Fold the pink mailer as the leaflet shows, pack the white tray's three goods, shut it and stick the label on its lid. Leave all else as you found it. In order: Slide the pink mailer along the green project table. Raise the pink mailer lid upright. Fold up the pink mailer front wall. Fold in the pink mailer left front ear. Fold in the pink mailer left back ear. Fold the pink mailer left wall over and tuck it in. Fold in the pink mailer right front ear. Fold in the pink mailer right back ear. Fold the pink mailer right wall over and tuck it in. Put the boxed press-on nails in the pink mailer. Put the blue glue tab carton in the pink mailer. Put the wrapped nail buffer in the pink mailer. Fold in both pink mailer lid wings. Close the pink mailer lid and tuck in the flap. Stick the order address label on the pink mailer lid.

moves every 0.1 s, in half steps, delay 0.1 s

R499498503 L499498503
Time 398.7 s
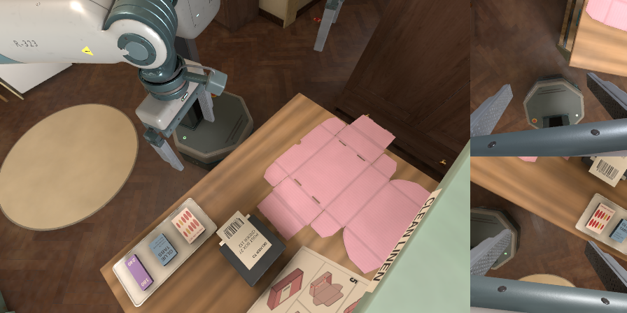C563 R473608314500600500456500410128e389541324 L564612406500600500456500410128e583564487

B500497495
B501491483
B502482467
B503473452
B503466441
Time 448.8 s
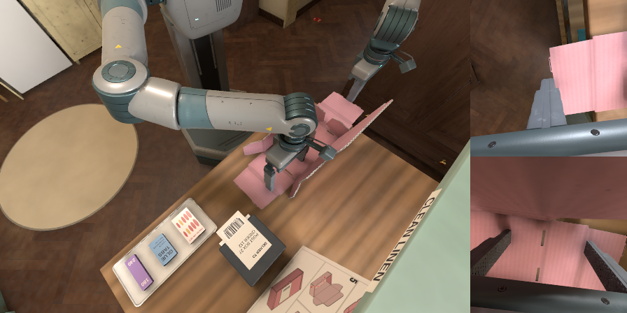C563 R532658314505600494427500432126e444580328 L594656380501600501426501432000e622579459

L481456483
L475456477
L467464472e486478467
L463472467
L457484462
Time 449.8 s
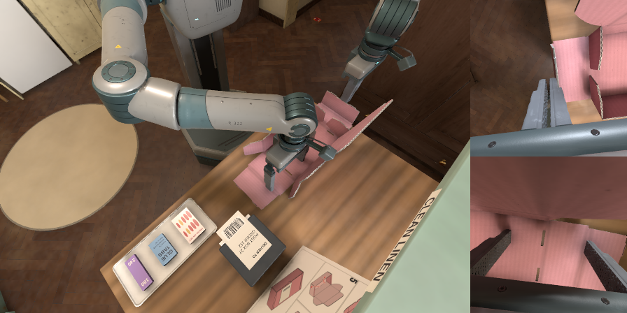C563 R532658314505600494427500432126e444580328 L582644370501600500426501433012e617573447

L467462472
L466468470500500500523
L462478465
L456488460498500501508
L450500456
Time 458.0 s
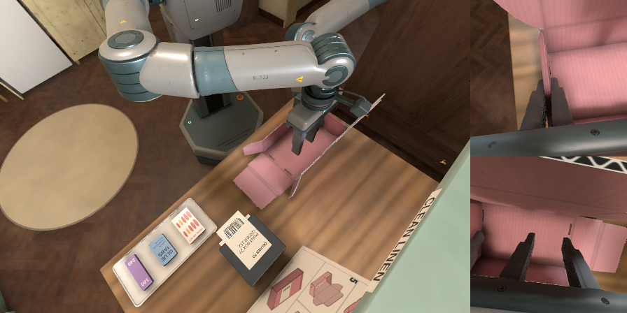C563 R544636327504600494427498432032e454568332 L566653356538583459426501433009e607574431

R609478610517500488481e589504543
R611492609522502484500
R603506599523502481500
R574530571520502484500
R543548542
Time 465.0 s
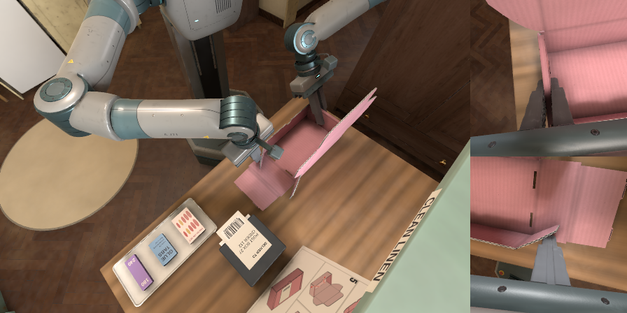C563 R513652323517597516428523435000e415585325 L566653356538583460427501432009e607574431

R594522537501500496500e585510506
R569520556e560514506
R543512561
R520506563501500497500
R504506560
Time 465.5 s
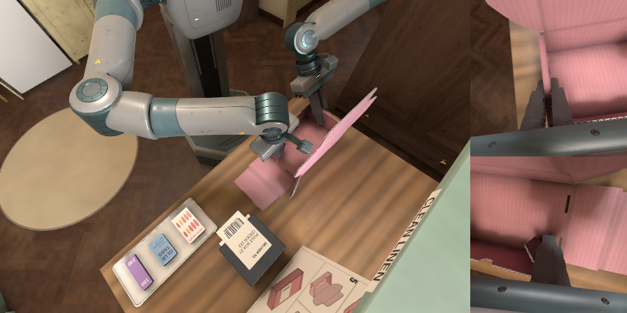C563 R528656330518597517428525435000e430586325 L566653356538583459426501433009e607573430

R496504544501500497500
hold
hold
hold
hold
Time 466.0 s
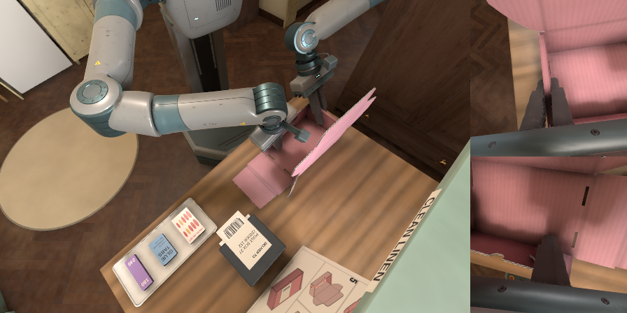C563 R528656337519597517429526435000e430587325 L566653356537583459425501433009e607573431

R507480472500500489500
R512462438498498477500
R513452400499498468500
R507454381498496465500
R491450374497496463500
R479444376497498463500e434514500
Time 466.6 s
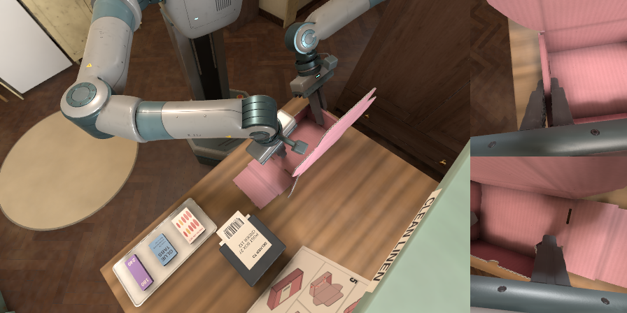C563 R530650324533593518434536434000e424589325 L566653356538583459426501433009e607573431

R489442379499498466500e464504500
R514452385498498475500e513502502
R555474404498500484500
R584500432
R577540464
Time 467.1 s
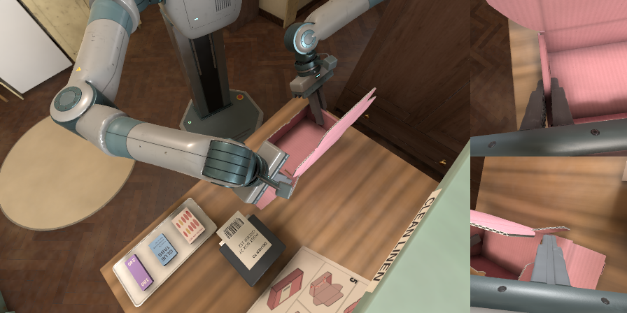C563 R529641301551584518444548432000e420590325 L566653356538583459426501433009e607573431

R546568492
R489566512
R445544526e437524497
R424522548498500501500
R430510572
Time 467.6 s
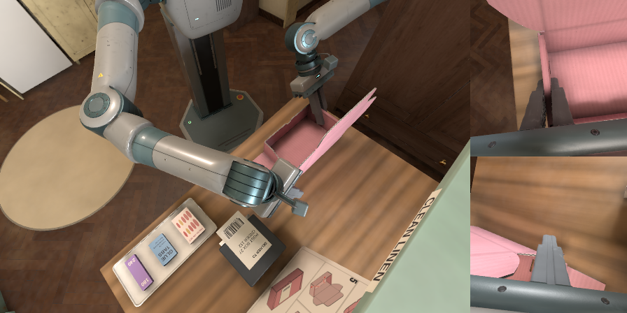C563 R537650296552583517445549433000e426596326 L566653356538583459426500433009e607573430

R459512593
R490514603
R525516599
R549516584e534510501
R561512559e553504500
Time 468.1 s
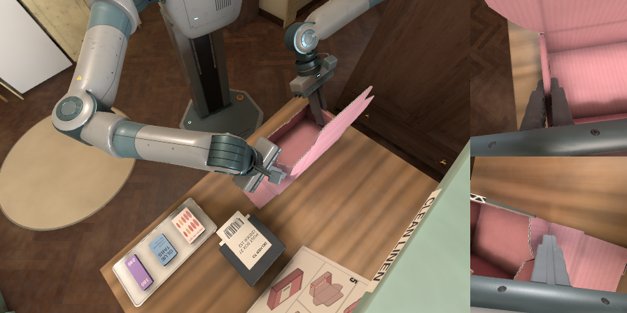C563 R529653311552584516444548432000e413598326 L566653356537583459425501433009e607573431

R561508536
R560502515
R554498502
R539498497
hold
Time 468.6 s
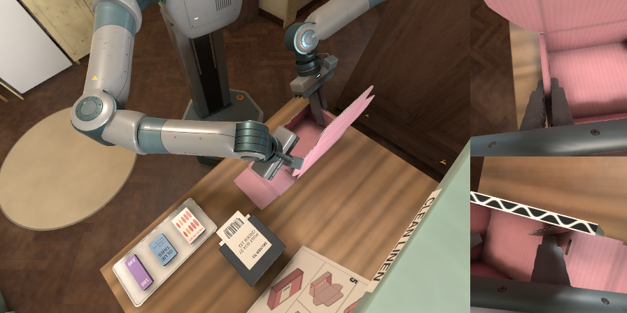C563 R542655320552584517445548432000e423598326 L566653356538583459426501432009e607573430

hold
R499492503
R489468512496502512500
R478438523492504526500
R465410521488506538500
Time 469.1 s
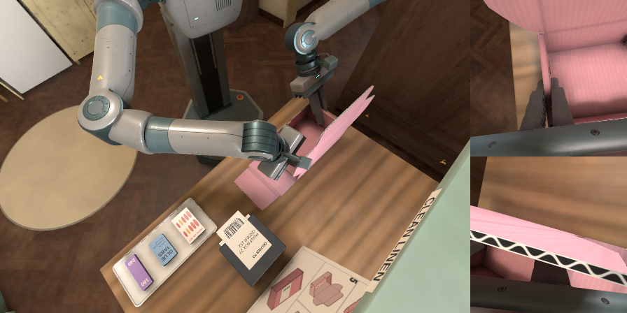C563 R544654320551584517444547432000e426597326 L566653356538583460426501432009e607573430

R448396510486506543500e539384501
R425410486486506543500
R403436464487506541500
R390474446488506538500
R386502434490506533500
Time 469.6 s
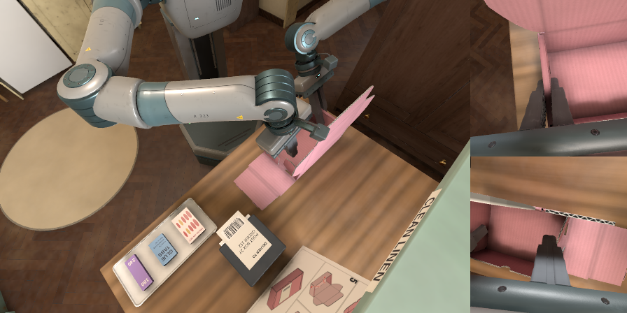C563 R535638321529595508432526431000e430577326 L566653356538583459426500433009e607573430

R392530428493504528500e471496497
R399550425495502521500e469508496
R406564425496502518500
R412570425495500517500
R420564431496500514500
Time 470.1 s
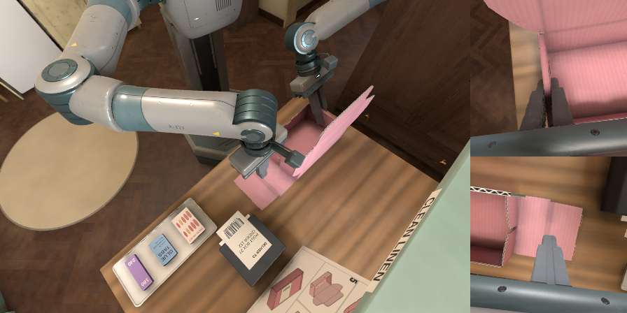C563 R511643305508600502426507433000e423576325 L566653356538583459426501433009e607573430

R432556441498500511500
R455538463
R476518481498500505500
hold
R498500501
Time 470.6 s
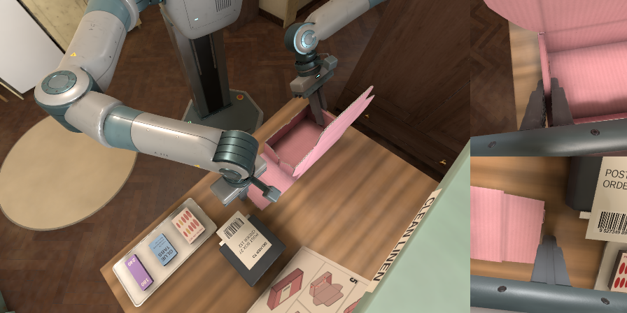C563 R499654294501600501426501433000e419581325 L566653356538583459426501433009e607573431

hold
R499498503500500500500
R501510502
R503530501
R508538506
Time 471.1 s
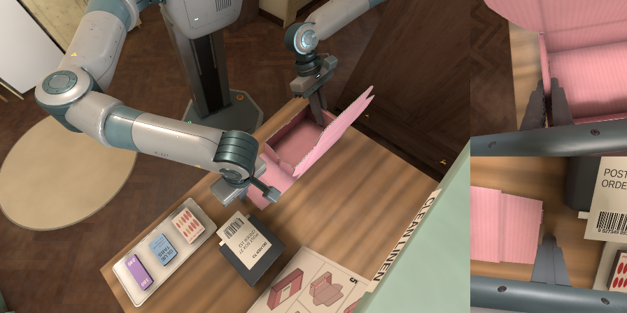C563 R499654294500600500426500433000e419581325 L566653356538583459426501433009e607573430

R515528512
R516506516
R513490512
R507480508
R505470507
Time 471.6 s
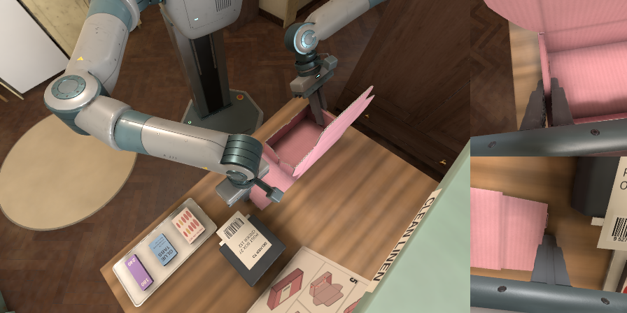C563 R501659295500600500426500433000e421583325 L566653356538583459426501433009e607573430

R507462508e511478500
R508456512
R514454516
R520456521
R526460527
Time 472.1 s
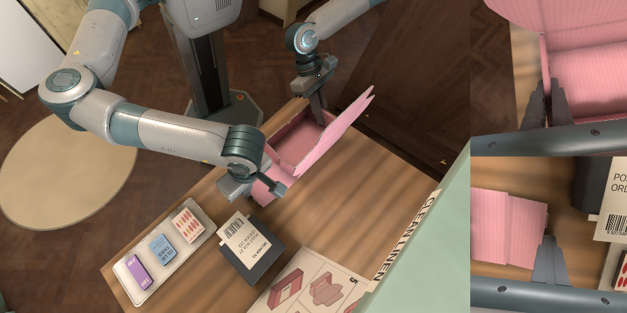C563 R501652296500600500426500433000e421579325 L566653356538583460426501433009e607573431

R533466533
R539478537
R543488542
R546490545
R545484543
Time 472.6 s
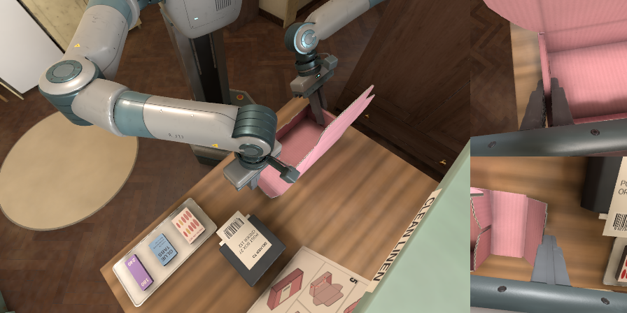C563 R507645301499600500426499433000e426576325 L566653357538583460426501432009e607573431

R539468537499500498512
R533460533e532476506
R530460530500500500525
R530464530
R533472533502500499522
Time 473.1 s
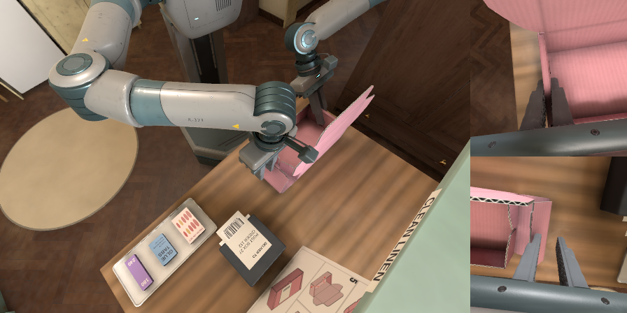C563 R515640308500600500426500433036e432573326 L566653356538583460426501432009e607573430

R539480537
R543492542500500500508
R549502548
R549514548
R545526543
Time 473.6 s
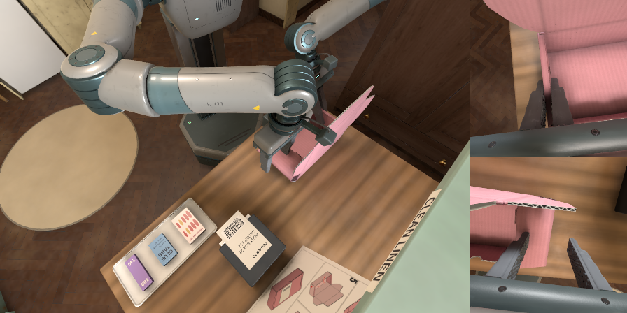C563 R523637316500600500426500433065e439571328 L566653356538583460426501432009e607573430

R535536534e532518508
R523544524
R511546513494500494496
R503550508483500483500
R497546503472500474490
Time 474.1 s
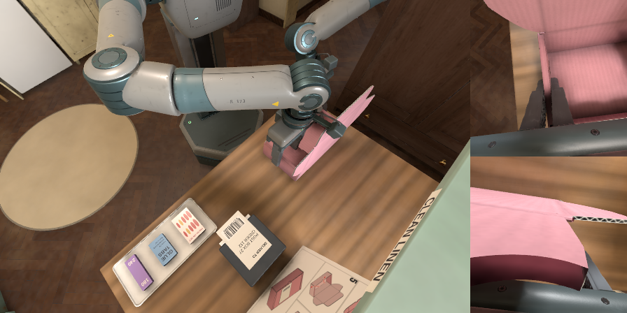C563 R530644322500600499426500433062e445574329 L566653356538583459426501433009e607573430

R492540503465500468500
R490534501465500466488
R488528502464500464500
R487520500462500465490
R489512500462498465500e442530493
